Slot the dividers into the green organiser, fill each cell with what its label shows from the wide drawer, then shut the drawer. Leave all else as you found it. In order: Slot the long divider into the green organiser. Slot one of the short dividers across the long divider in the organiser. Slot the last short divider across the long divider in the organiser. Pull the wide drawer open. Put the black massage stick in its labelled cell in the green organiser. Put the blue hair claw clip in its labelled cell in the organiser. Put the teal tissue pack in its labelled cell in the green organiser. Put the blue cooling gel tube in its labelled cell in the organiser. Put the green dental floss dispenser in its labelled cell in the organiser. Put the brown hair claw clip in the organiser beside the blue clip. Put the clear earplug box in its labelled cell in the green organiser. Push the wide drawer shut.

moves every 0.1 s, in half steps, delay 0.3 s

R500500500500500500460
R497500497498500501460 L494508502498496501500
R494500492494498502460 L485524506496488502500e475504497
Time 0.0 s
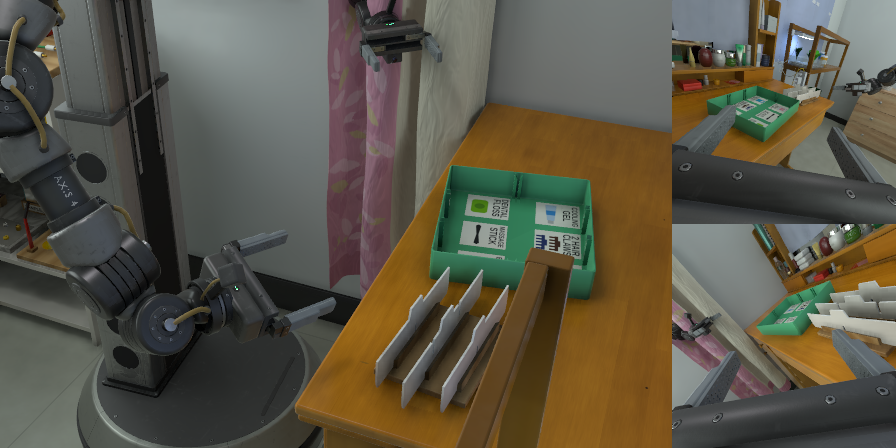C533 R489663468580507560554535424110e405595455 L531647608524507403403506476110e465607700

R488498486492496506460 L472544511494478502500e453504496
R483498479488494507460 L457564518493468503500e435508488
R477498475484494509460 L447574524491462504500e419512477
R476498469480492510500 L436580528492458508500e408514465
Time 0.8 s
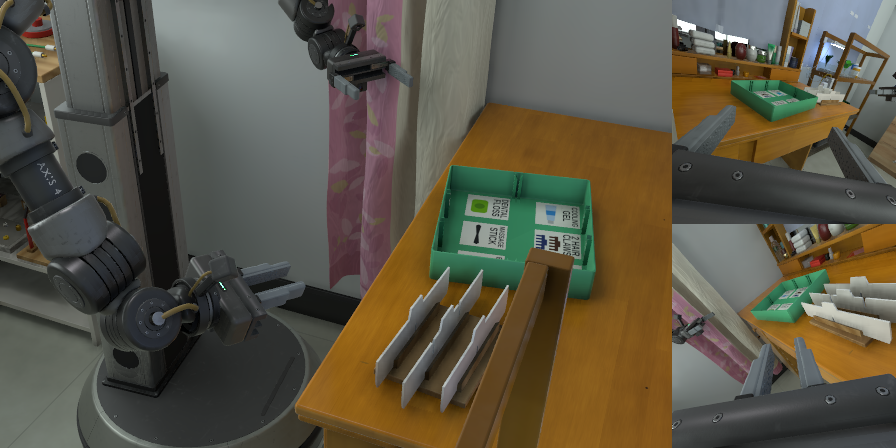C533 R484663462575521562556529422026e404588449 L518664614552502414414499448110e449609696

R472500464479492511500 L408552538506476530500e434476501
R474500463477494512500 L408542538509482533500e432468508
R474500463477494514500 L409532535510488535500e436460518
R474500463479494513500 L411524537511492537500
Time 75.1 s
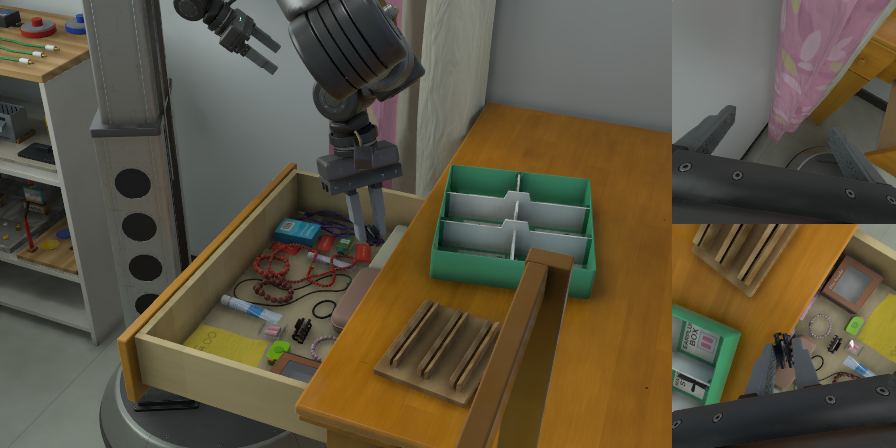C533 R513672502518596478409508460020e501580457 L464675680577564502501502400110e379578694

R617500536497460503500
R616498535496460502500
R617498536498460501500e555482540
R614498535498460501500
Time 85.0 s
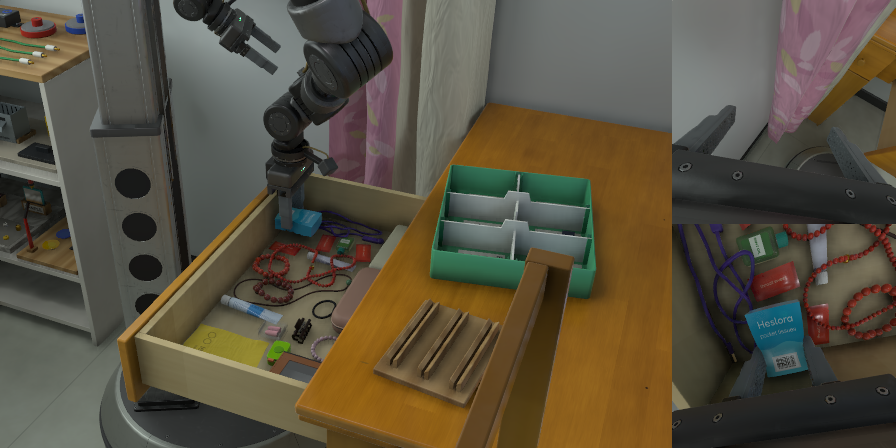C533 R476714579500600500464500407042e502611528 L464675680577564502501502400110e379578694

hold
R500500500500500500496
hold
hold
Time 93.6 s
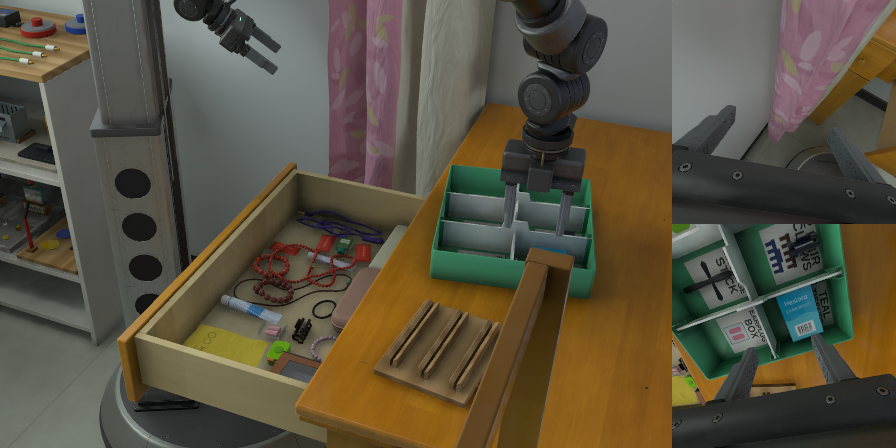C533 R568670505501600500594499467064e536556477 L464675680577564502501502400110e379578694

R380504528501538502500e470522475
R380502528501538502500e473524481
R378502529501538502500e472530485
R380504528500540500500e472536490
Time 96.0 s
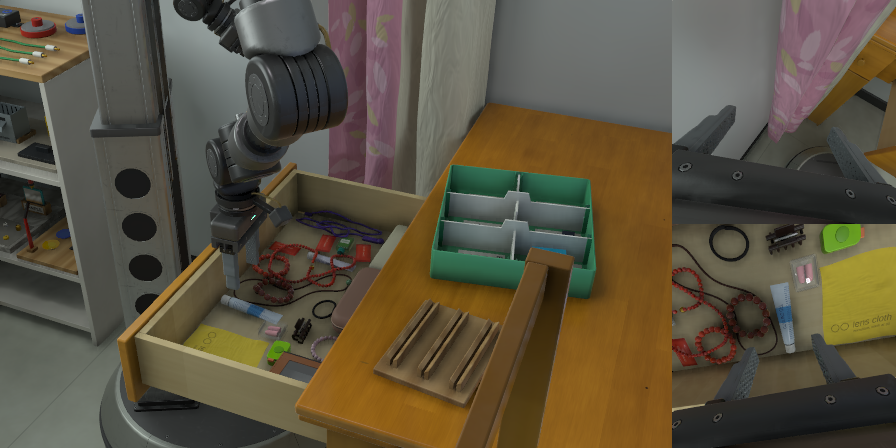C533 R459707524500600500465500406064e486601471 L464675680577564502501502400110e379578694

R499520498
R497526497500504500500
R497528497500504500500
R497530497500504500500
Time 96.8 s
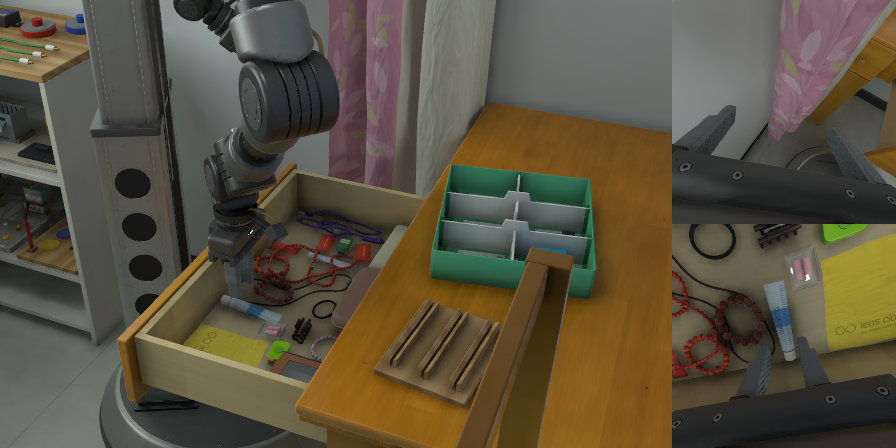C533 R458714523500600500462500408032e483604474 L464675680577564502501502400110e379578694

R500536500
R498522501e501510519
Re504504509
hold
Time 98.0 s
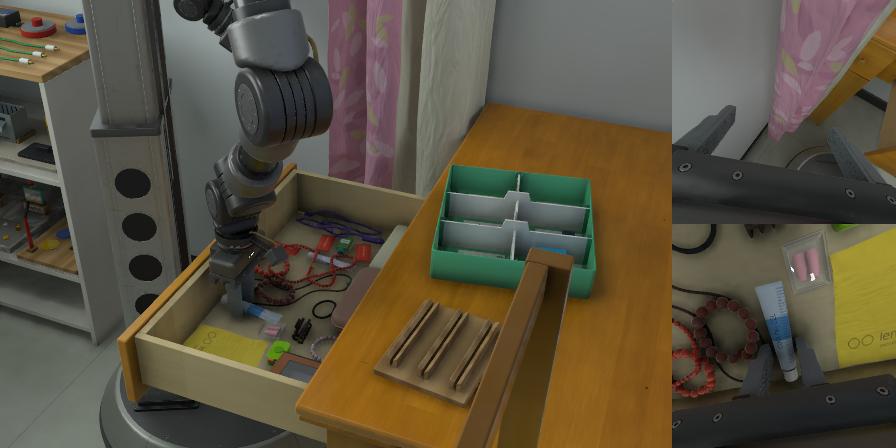C533 R458724523500600500461500408029e481608480 L464675680577564502501502400110e379578694

hold
R500500500500500500497
hold
R500500500500500500497
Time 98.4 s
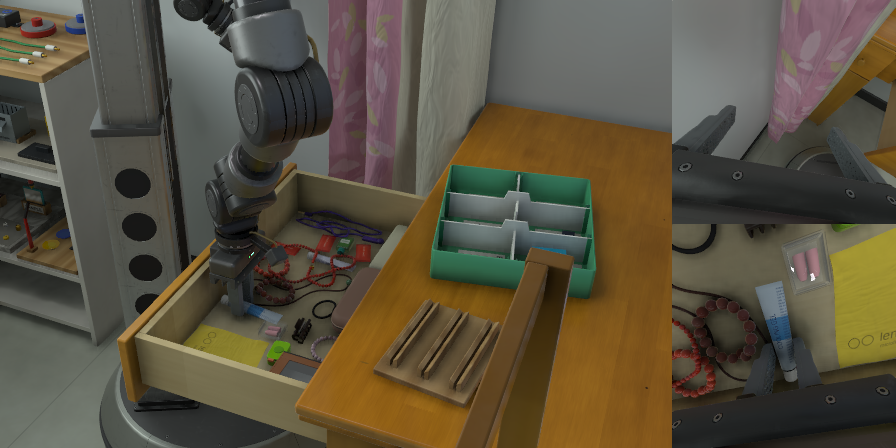C533 R458724523500600500461500408023e481608480 L464675680577564502501502400110e379578694

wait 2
R500496500
R500482500
R502460499
R503434501
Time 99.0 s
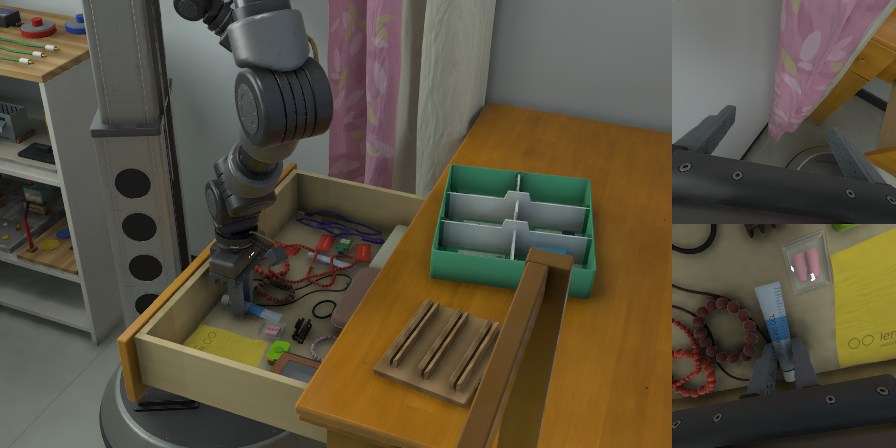C533 R458724523500600500461500408019e481608480 L464675680577564502501502400110e379578694

R510414503498500496500
R532406510496502491500
R558410519494506485500
R584422530492508480500
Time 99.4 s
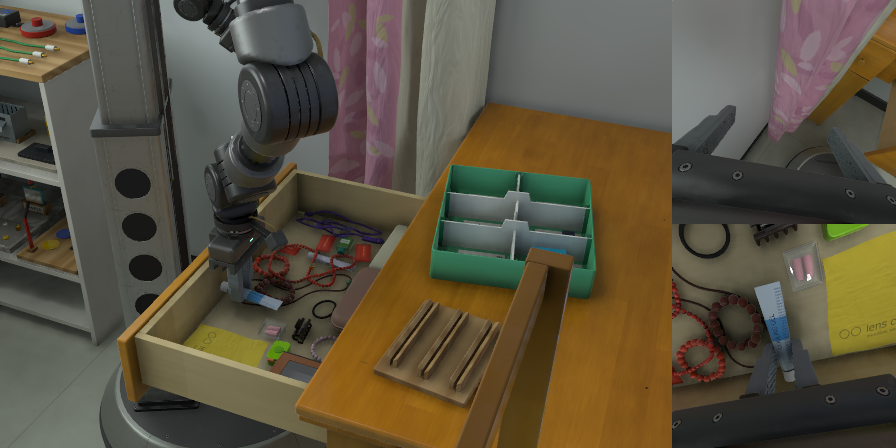C533 R458715523500600500461500408019e483605476 L464675680577564502501502400110e379578694

R594432535488510477500
R599440535487510475500
R603440535487510473500
R601440536487508473500
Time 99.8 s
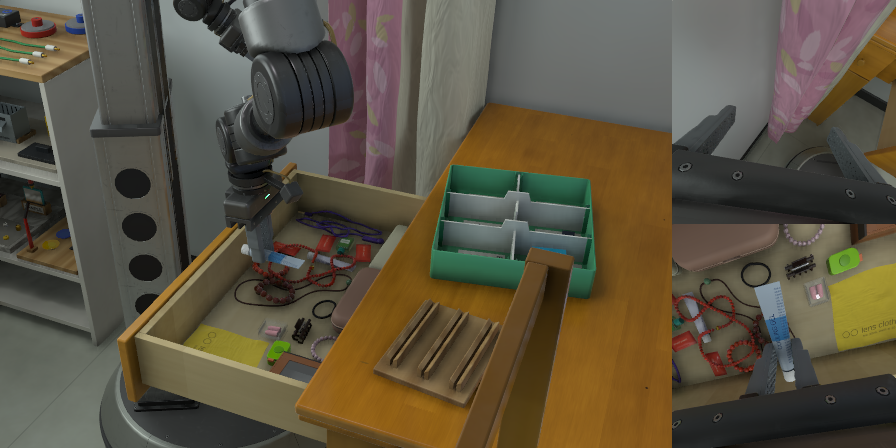C533 R470698527511599495458500409019e488600470 L464675680577564502501502400110e379578694

R601440536486508476500
R603442535487510479500
R604448531491510482500
R605458530493510488500
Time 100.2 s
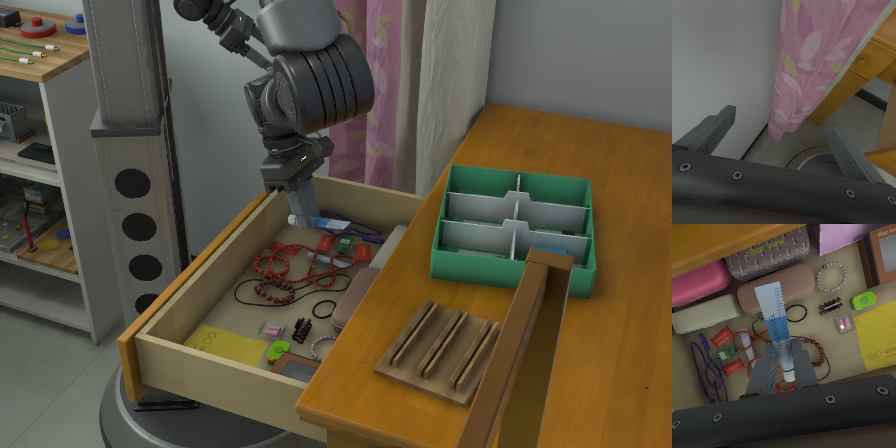C533 R489686534527595486452500412019e494600474 L464675680577564502501502400110e379578694

R612464530497508493500
R612474525500508500500
R612480521504508505500
R612488519508508510500
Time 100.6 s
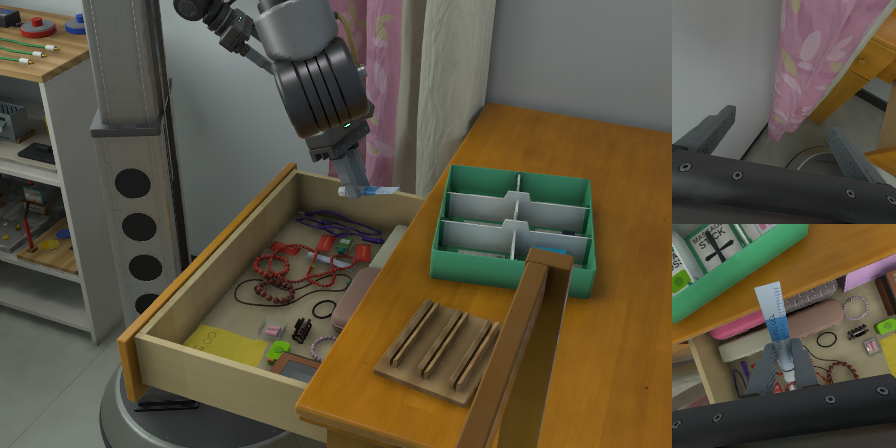C533 R510676541535591478447500415019e493603478 L464675680577564502501502400110e379578694

R610494515511506511500
R609500513512506513500
R613500512512506514500
R614502514513508516500
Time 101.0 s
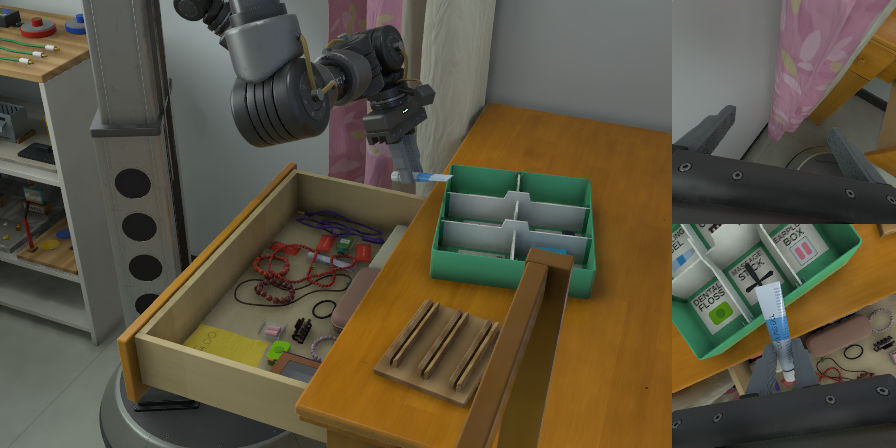C533 R532673545529593479442500419019e480612486 L464675680577564502501502400110e379578694

R615500516513508516500
R615500517513508516500
R615498517515506515500
R613498516515506515500
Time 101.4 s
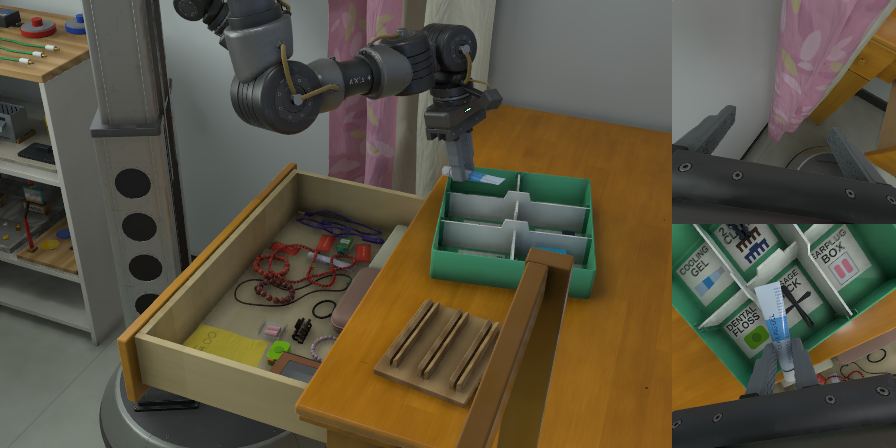C533 R553673547518597486438500422019e477619510 L464675680577564502501502400110e379578694

R608498516515506515500
R588498514512506513500
R563498511508504508500
R535498505503502503500
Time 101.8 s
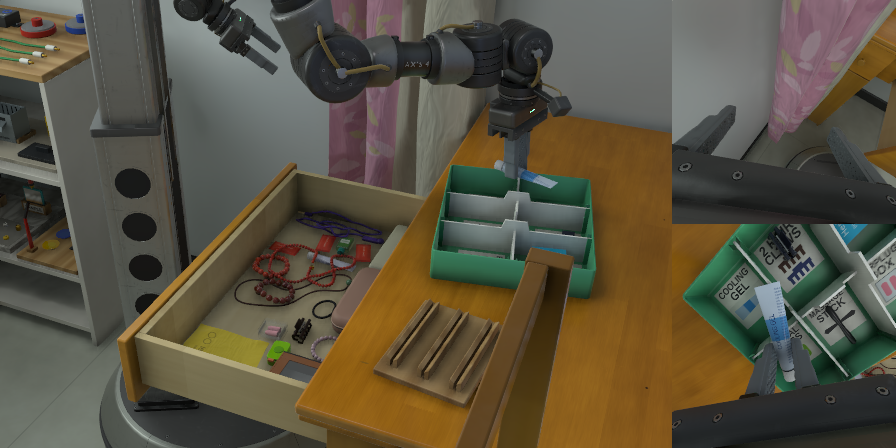C533 R575673550505600495434500425019e495615528 L464675680577564502501502400110e379578694

R514496503
hold
hold
hold
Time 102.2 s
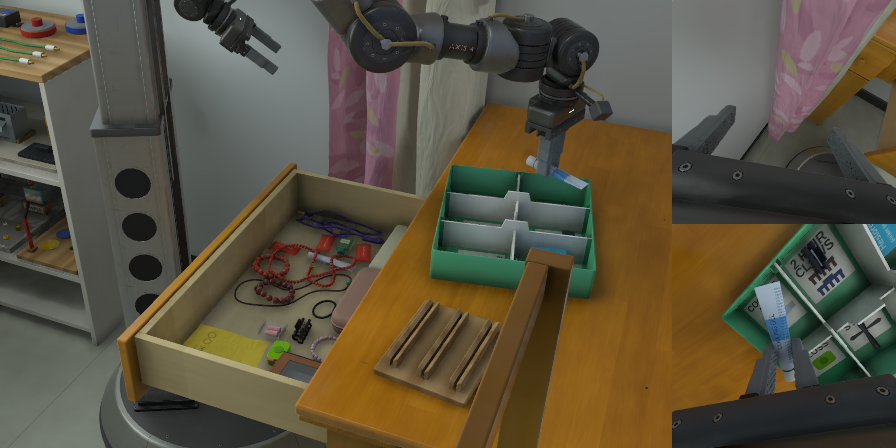C533 R586673552499600500433499426019e512605534 L464675680577564502501502400110e379578694

R500518500502500499500
R500536500
R500554500e512490508
R500560500e520484511
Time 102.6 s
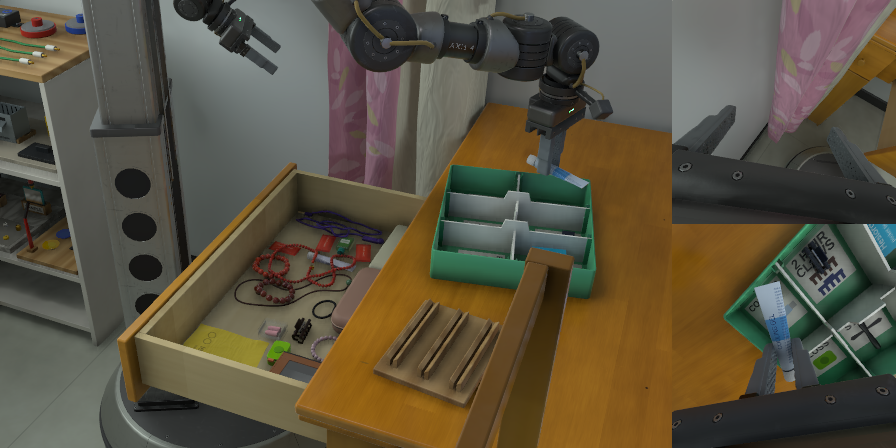C533 R587673552500600500433500426019e512605535 L464675680577564502501502400110e379578694

R500560500
R502552499
R500542500
R500530500
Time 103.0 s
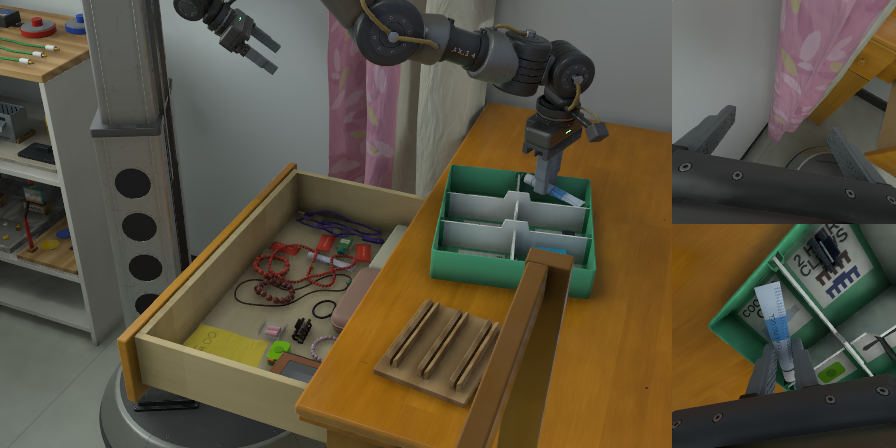C533 R587683552500600501433500426019e514603536 L464675680577564502501502400110e379578694

R500516500
hold
R500500500
hold
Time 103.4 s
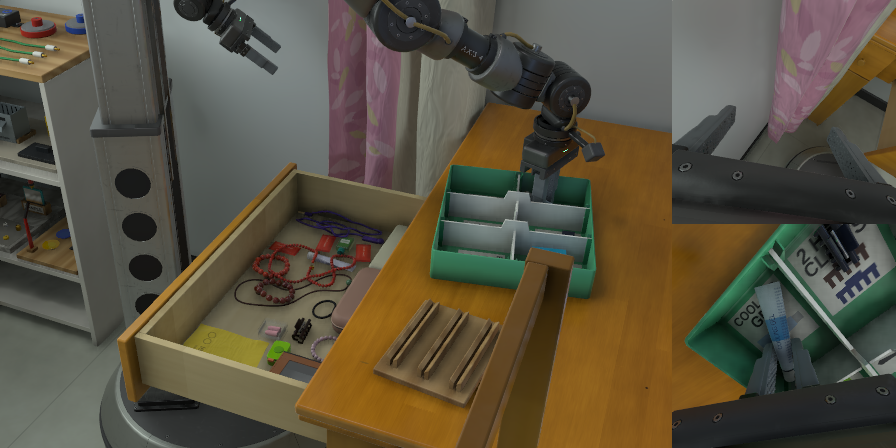C533 R587691552500600500433500426019e520598537 L464675680577564502501502400110e379578694

hold
R499500498500502500513
hold
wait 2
R502488499
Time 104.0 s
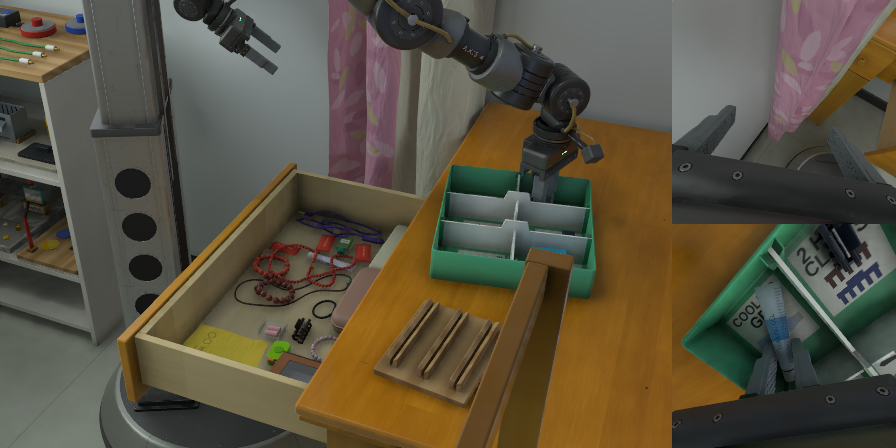C533 R587691552500600500432501426024e521598537 L464675680577564502501502400110e379578694

R502468499
R500440500
R497412499
R477410492497506499500
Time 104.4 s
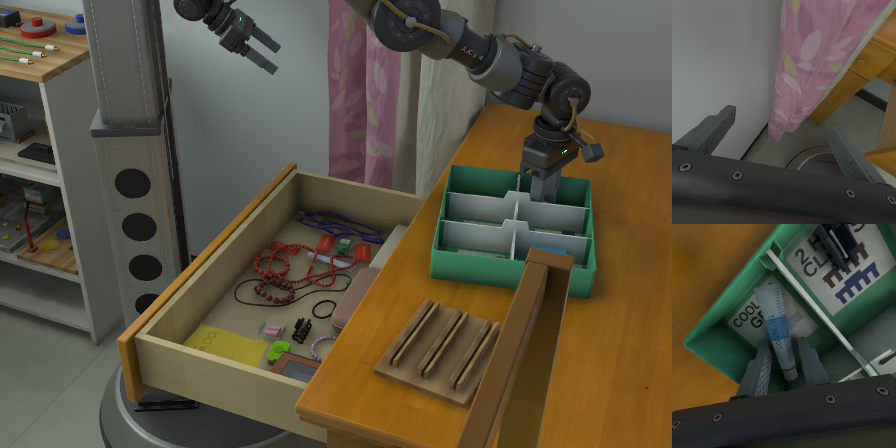C533 R587690552500600500432501427032e520598537 L464675680577564502501502400110e379578694

R443430478497514497500
R410462466494522496500
R391484456493528494500
R383498453491532493500
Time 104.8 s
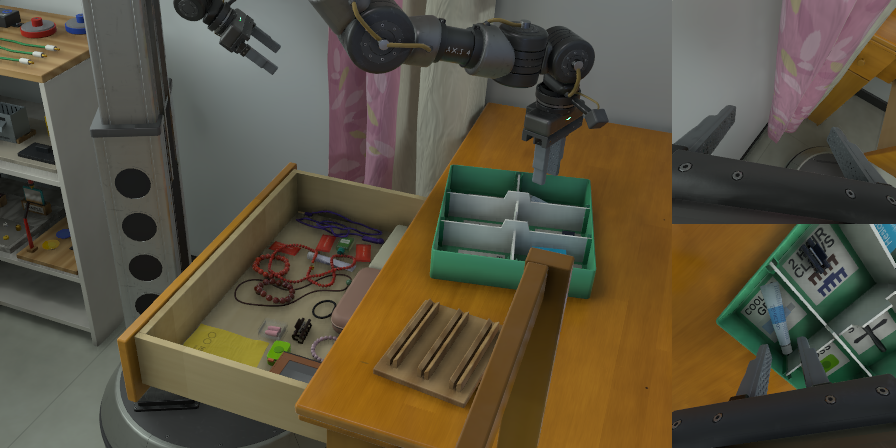C533 R585674551501600499430500428032e511606535 L464675680577564502501502400110e379578694

R380504454491532495500
R382504455490532496500
R382504455490532496500
R381504454490532496500e409506410
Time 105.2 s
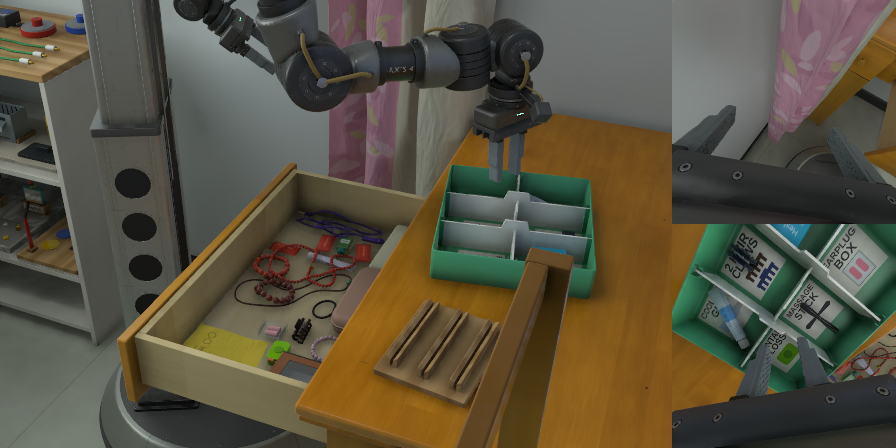C533 R564671543506600494418501443032e489617526 L464675680577564502501502400110e379578694

R381504454490530497500e418496406
R381502452490530497500
R383502453490532497500
R383504453488532498500
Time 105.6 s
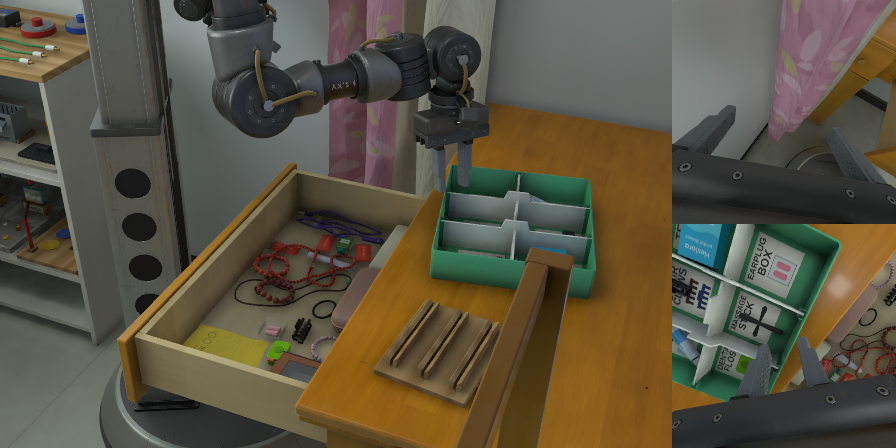C533 R541671534507599486408501461032e469621511 L464675680577564502501502400110e379578694

R385508452489532500500
R386518450489532500500
R390530448489532500500
R397546445487532501500
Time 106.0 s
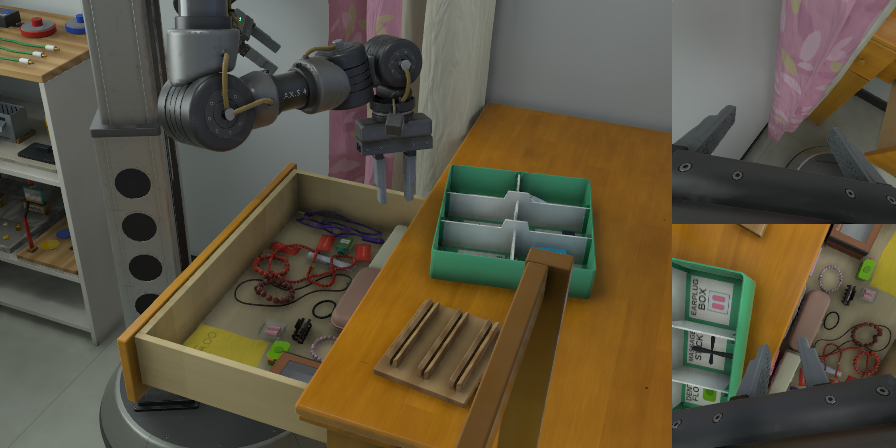C533 R518672525505597478402501482032e456617492 L464675680577564502501502400110e379578694

R407560443488532503500
R420574442490530502500
R429584443490528502500
R439588445490526502500
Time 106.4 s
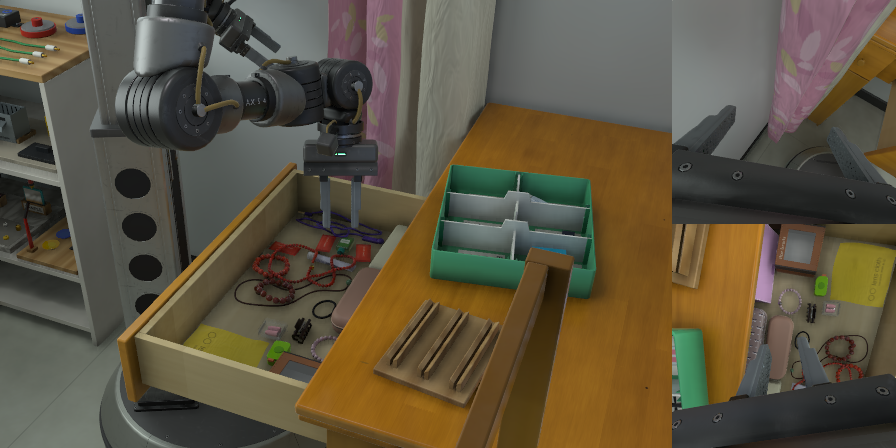C533 R497679514500595469400501503032e447609477 L464675680577564502501502400110e379578694

R444592447492526501500
R451580453492524501500
R459562463494518502500e468512543
R476538478496510502500e482508531
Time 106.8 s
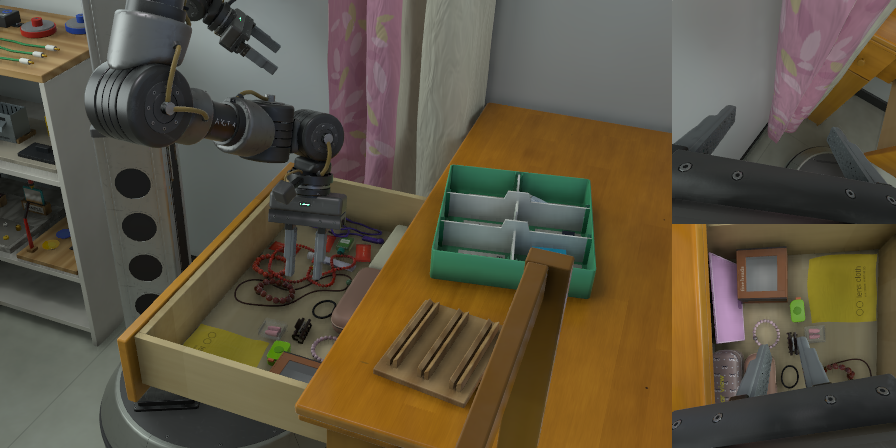C533 R484695503492593464402500522032e438608477 L464675680577564502501502400110e379578694

R487518490
hold
R502500499
hold
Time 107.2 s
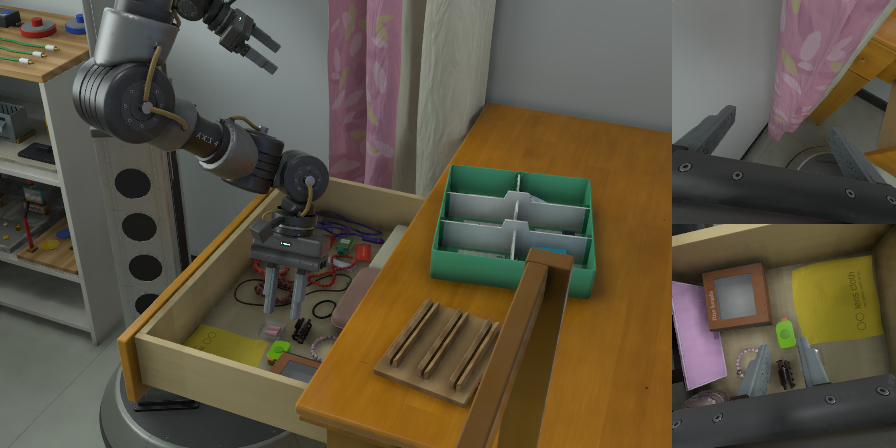C533 R476706496487592462406500533032e431610486 L464675680577564502501502400110e379578694

hold
hold
R497514493500502500509
R496528484
R493540479
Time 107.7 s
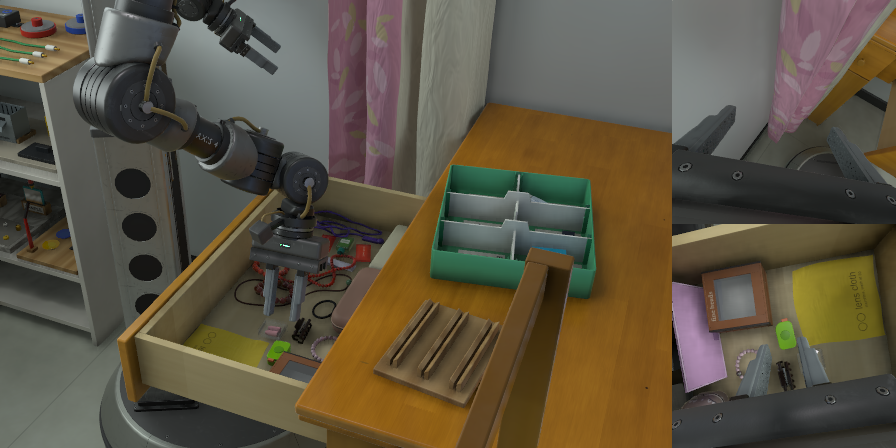C533 R476707496487592462406500533032e431610486 L464675680577564502501502400110e379578694

R494544481
R495546487
R498546494498502501500
R499540498
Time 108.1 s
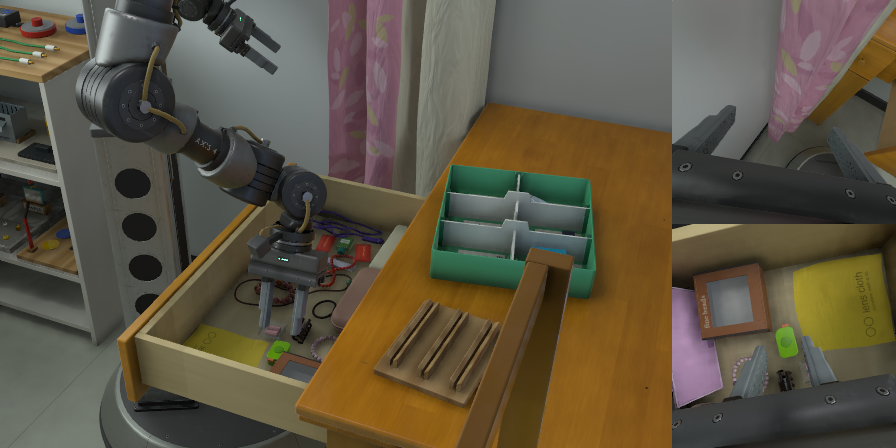C533 R476712493486592462406500534041e431611489 L464675680577564502501502400110e379578694

R500534500500500500500
R500520500
hold
hold
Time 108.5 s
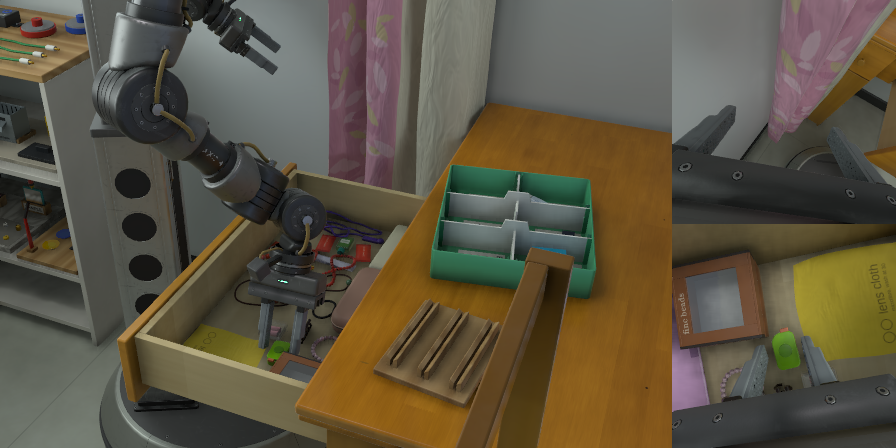C533 R475721492486591461406500534041e434614494 L464675680577564502501502400110e379578694

R500500500
hold
R500500500500500500460
hold
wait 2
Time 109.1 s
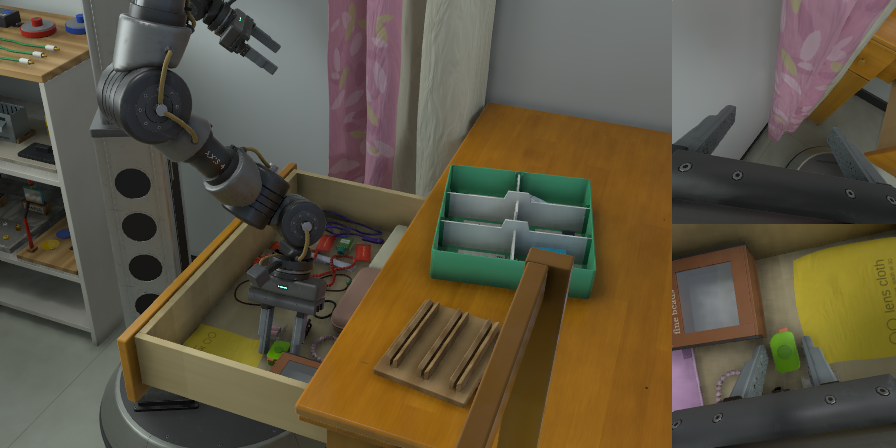C533 R475723492486591462406500534041e435615495 L464675680577564502501502400110e379578694

hold
hold
R500490500
R500472500
R502446499
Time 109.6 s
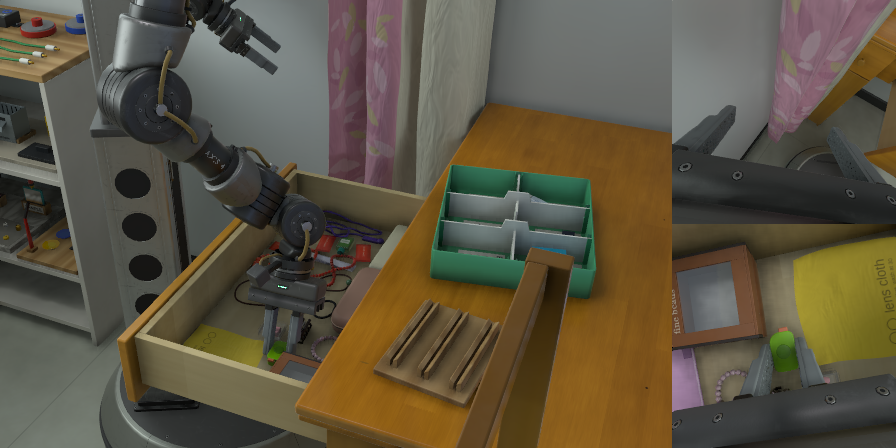C533 R475723492486591462406500534027e435615495 L464675680577564502501502400110e379578694

R503422501
R513408510500492500500
R526400526500482500500
R539404542500472500500
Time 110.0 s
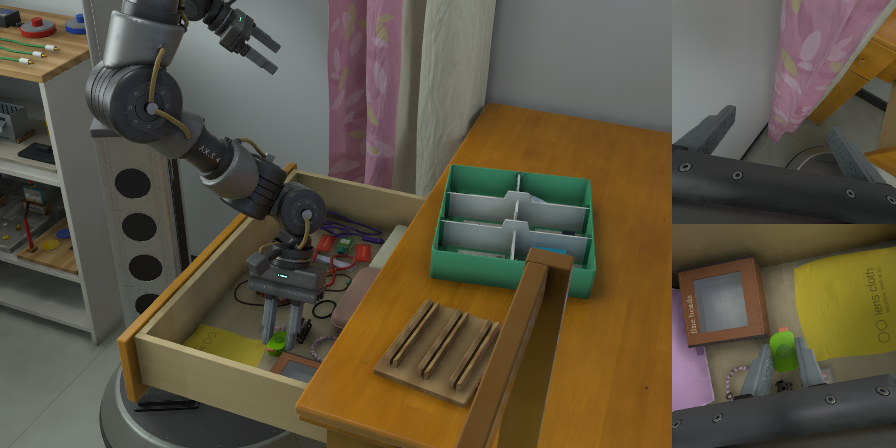C533 R475716492486591462406500534027e432613492 L464675680577564502501502400110e379578694

R549414551500466500500
R555422555498460501500
R558426556499458503500
R558432556501460502500
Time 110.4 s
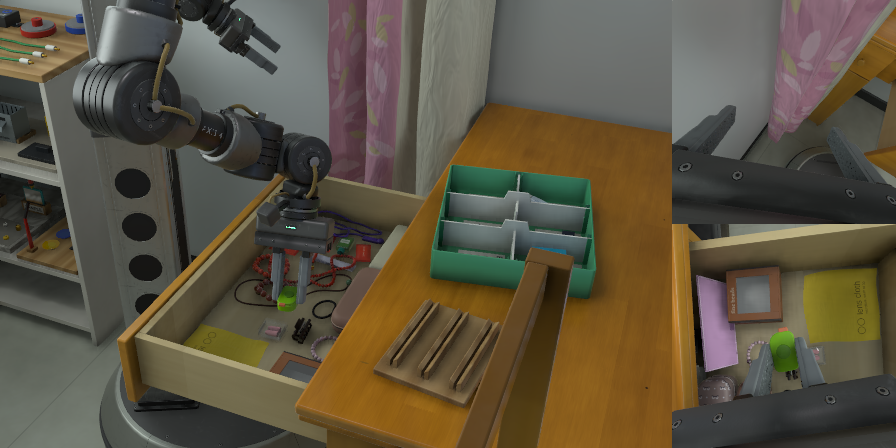C533 R481697498492592460402501521027e434607478 L464675680577564502501502400110e379578694

R561438559501460502500
R564448556500460500500
R568458554500458500500
R572466555500458500500
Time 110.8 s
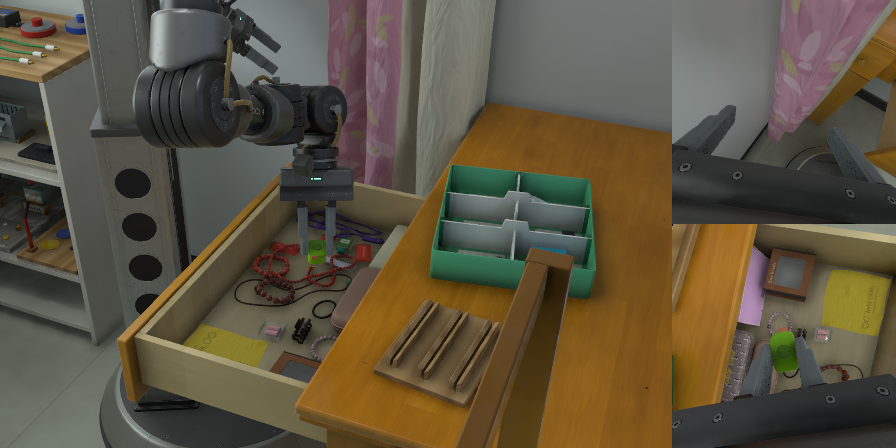C533 R492683509503591460400500494027e454604468 L464675680577564502501502400110e379578694

R574472554500460500500
R575480551500460500500
R577486550500460500500
R579492550500460500500
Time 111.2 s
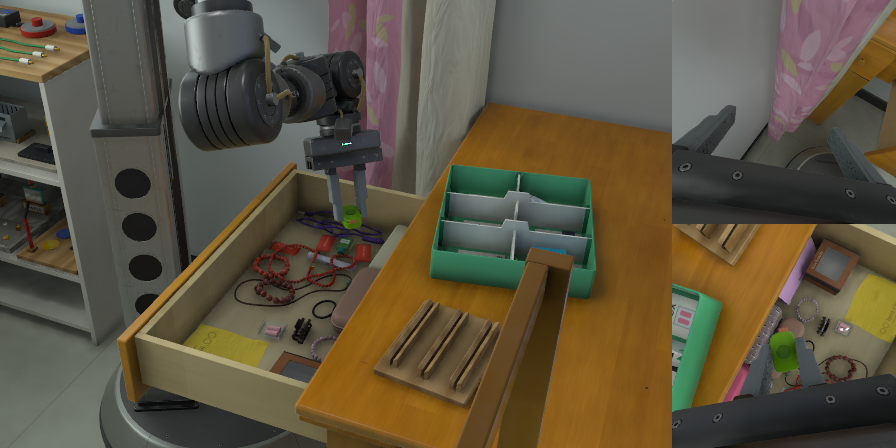C533 R505675519514591461406500466027e467606471 L464675680577564502501502400110e379578694

R581496551502460499500
R581498551502458499500
R583498550502458499500
R581498551500458500500
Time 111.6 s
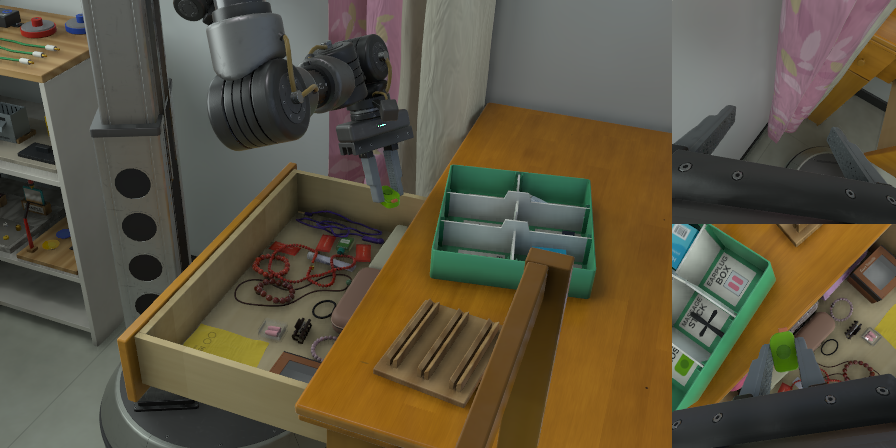C533 R520672530523591466419499442027e474609478 L464675680577564502501502400110e379578694

R581498551500460500500
R580498552499460498500
R581498551501460497500
R579498550502460499500
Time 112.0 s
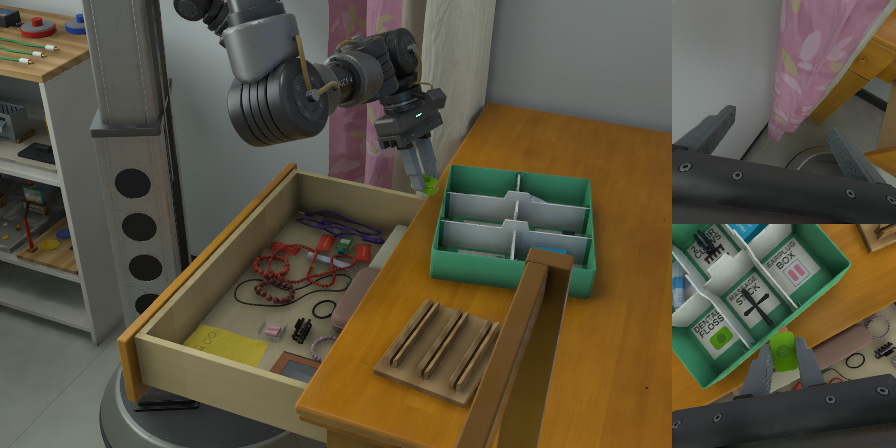C533 R536672540531591475438499421027e480612486 L464675680577564502501502400110e379578694

R576498549502460499500
R566498544500466500500e522506543
R553498534500474500500e519504535
R531500522500482500500
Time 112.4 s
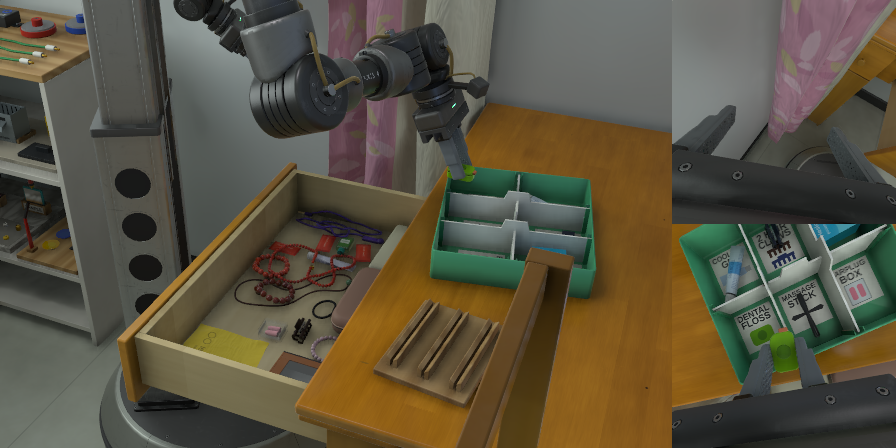C533 R552672550537591484462500408027e486613495 L464675680577564502501502400110e379578694

R514498507
hold
hold
hold
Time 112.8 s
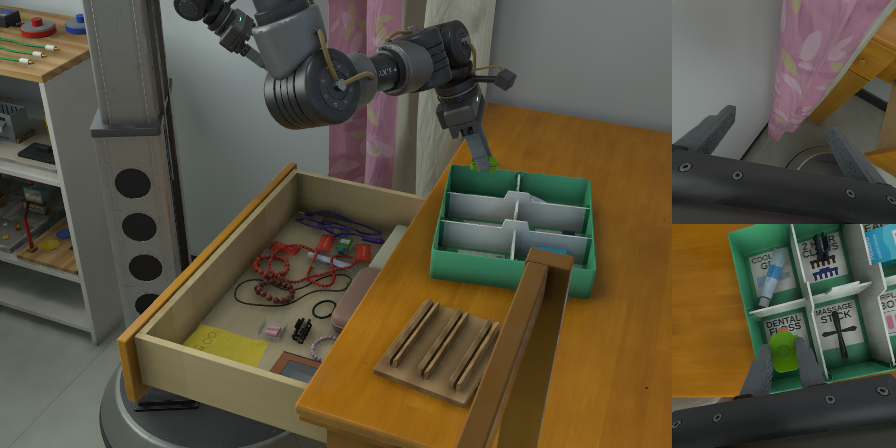C533 R561672556540591491478500402027e490614502 L464675680577564502501502400110e379578694

R498518501
R496536502
R498554501
R500560500
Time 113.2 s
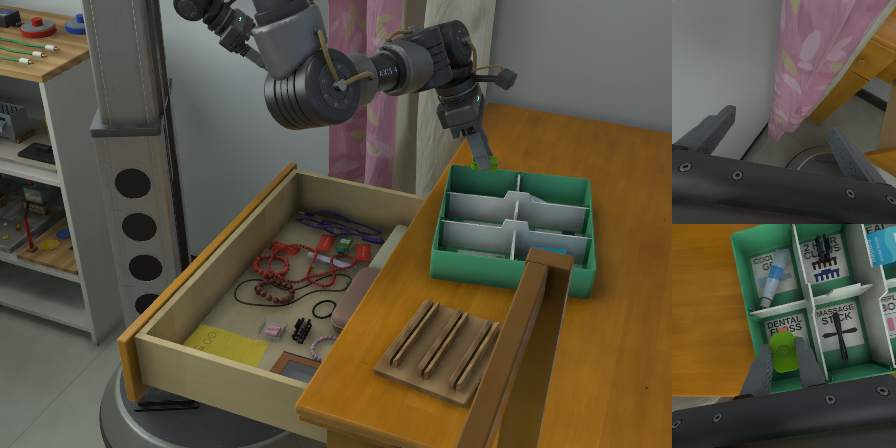C533 R561672556540591491478500402027e490614502 L464675680577564502501502400110e379578694

R499560498
R498552501
R498540501
R500530500
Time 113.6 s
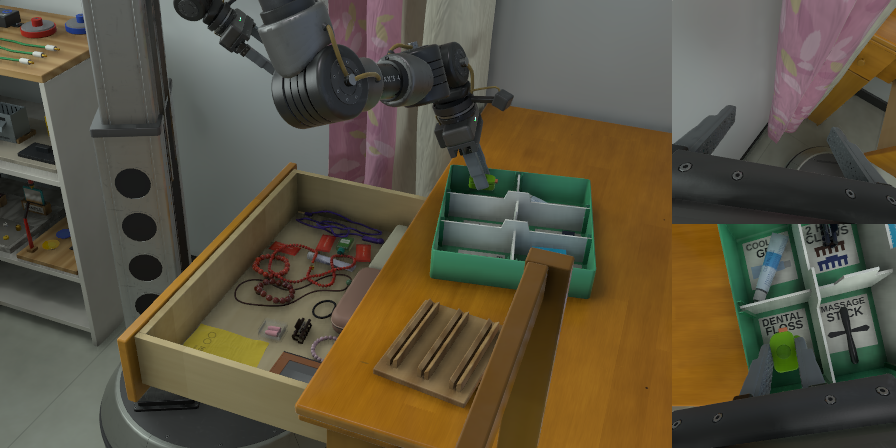C533 R561682556540591491478500402027e492613502 L464675680577564502501502400110e379578694

R500516500
hold
hold
R500500500
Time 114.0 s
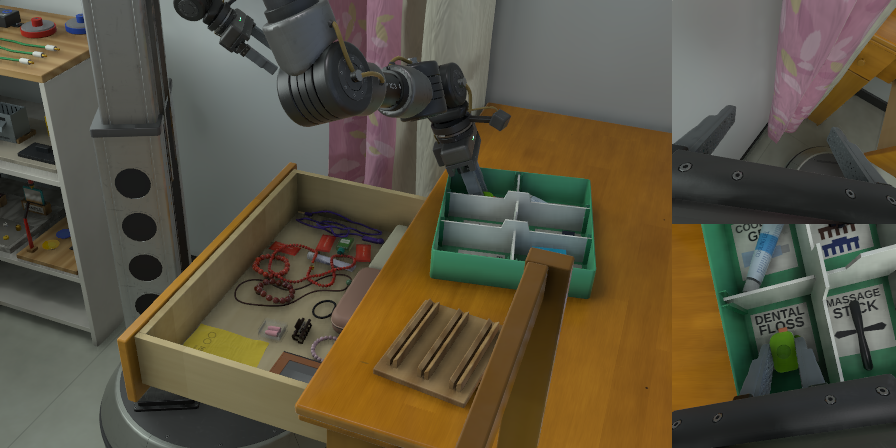C533 R561690556540591491478500402027e494613503 L464675680577564502501502400110e379578694

hold
R500500500500500500513
hold
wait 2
R500490500
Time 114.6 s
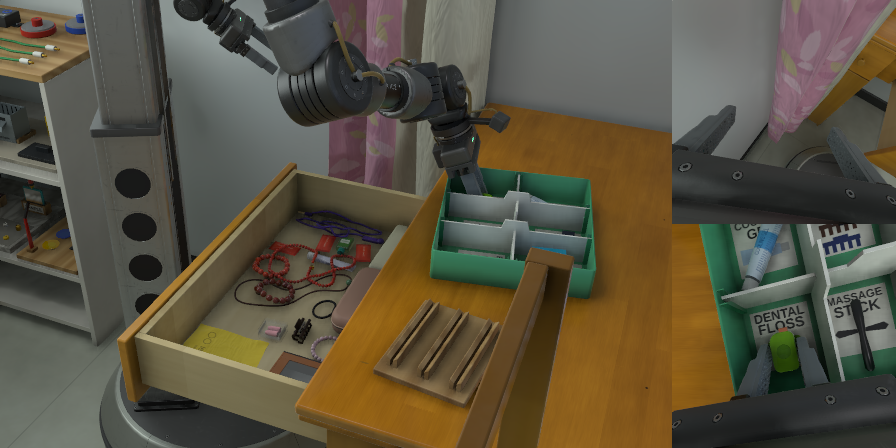C533 R561690556540591491478500402038e494613504 L464675680577564502501502400110e379578694

R500472500
R500444500
R500418500
R486410493502494499500
R463426478501482497500
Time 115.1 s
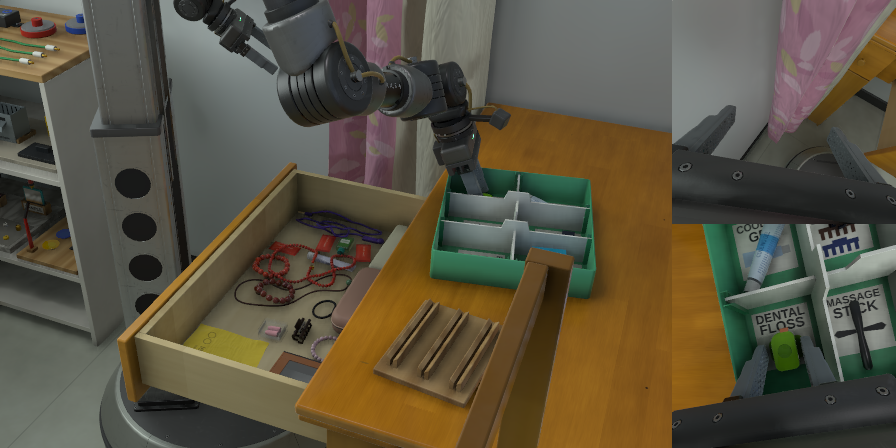C533 R561688556540591491478500402040e494613503 L464675680577564502501502400110e379578694

R442454465498470494500e444496428
R431480459499464492500e455478406
R424496458499460492500e472460390
R422502458501460491500e489444383
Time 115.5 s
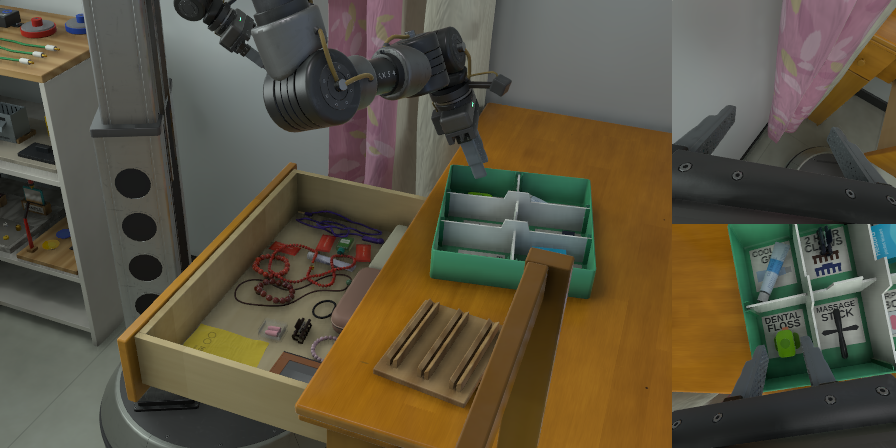C533 R558672555541591494483501402040e488614498 L464675680577564502501502400110e379578694

R420504459501460493500e493438393
R420502459501460493500e485436405
R420500459501460493500
R418502458501460493500
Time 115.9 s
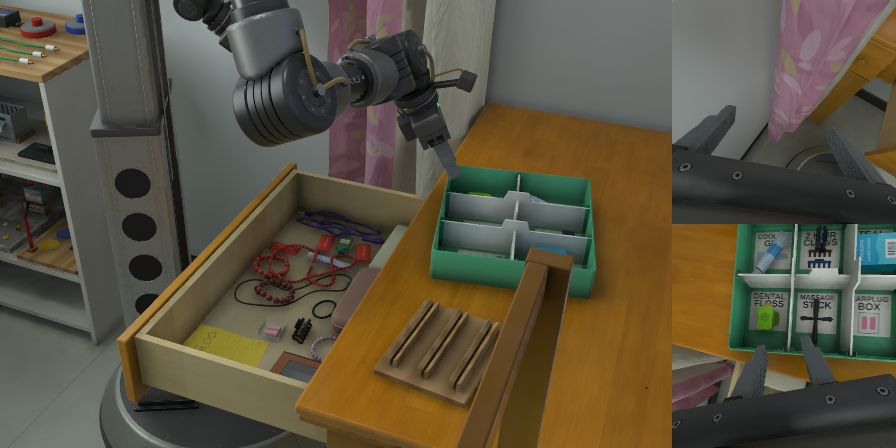C533 R544670547547588504508500400040e482607477 L464675680577564502501502400110e379578694

R419502460503460492500
R419504460504460494500
R420508459504460494500
R422514457503460497500
